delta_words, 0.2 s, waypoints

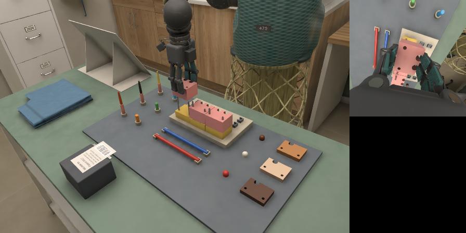R -12 447 811, 1 100 0, 70 -1 71, 54. Base. Camera 618, -6 58 81, 100 10 0

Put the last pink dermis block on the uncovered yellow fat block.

R down 8 tipaway 0 close 10 B500500500
